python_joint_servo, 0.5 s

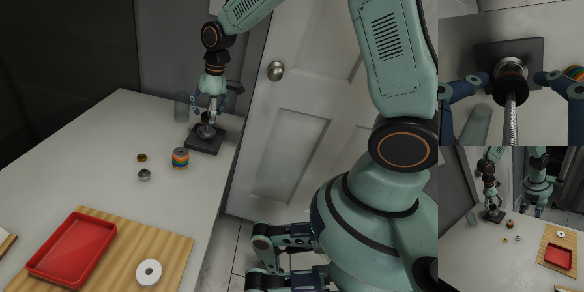R joints 22 21 105 6 44 -79, 423 -177 113, 0 0 -100, 60 80 0, 67, tips 0 -41 146, 36 21 146, -36 21 146. Torso joints 159. Base. Camera 282 487 521, 11 -78 -62, -96 -23 13
arm.servo_j([0.384, 0.358, 1.833, 0.104, 0.767, -1.382])
arm.gripper.move(0.067)
arm.move_thumb(0.000, -0.041, 0.146)
arm.move_index(0.036, 0.021, 0.146)
arm.move_middle(-0.036, 0.021, 0.146)
torso.move(0.159)
base.move(0.000, 0.000, 0.000)

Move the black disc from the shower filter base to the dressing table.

arm.servo_j([0.385, 0.359, 1.833, 0.106, 0.768, -1.384])
arm.gripper.move(0.057)
arm.move_thumb(0.000, -0.036, 0.146)
arm.move_index(0.031, 0.018, 0.146)
arm.move_middle(-0.031, 0.018, 0.146)
